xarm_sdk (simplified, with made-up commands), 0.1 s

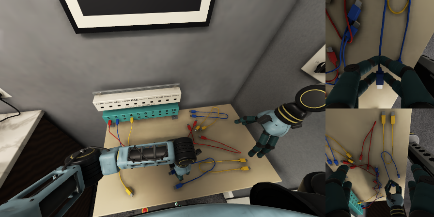R 281 -372 1021, 5 26 -97, -98 19 0, 112, tips 18 -66 131, 19 66 131, -19 66 131, -19 -66 131. L 254 -110 847, 0 -2 -100, -96 -27 1, 0, tips 19 4 131, 19 -5 132, -19 -12 130, -19 13 130. Base. Camera 127 -16 1449, 63 -11 -77, -17 -99 0
right.set_servo_cartesian([281.3, -371.8, 1021.1, 179.9, 15.2, -100.7])
right.set_gripper_position(850)
right.move_thumb(18.5, -66.0, 131.0)
right.move_index(18.6, 66.0, 131.2)
right.move_middle(-18.6, 66.2, 131.3)
right.move_ring(-18.6, -66.1, 131.3)
left.set_servo_cartesian([253.6, -109.9, 847.4, 179.6, -1.0, -74.2])
left.set_gripper_position(0)
left.move_thumb(19.1, 4.4, 130.8)
left.move_index(18.6, -5.1, 131.7)
left.move_middle(-18.6, -12.2, 130.4)
left.move_ring(-18.6, 13.1, 130.3)
base.move(0.0, 0.0, 0.0)

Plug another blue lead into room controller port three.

right.set_servo_cartesian([281.8, -371.7, 1020.9, 179.8, 15.1, -100.7])
right.move_thumb(18.5, -65.7, 131.2)
right.move_index(18.6, 65.9, 131.4)
right.move_middle(-18.6, 66.2, 131.5)
right.move_ring(-18.6, -66.0, 131.3)
left.set_servo_cartesian([284.8, -75.0, 871.9, 179.8, -0.2, -90.3])
left.move_thumb(19.0, -23.4, 111.6)
left.move_index(18.6, 34.6, 98.4)
left.move_middle(-18.6, 25.6, 103.7)
left.move_ring(-18.6, -24.3, 104.5)
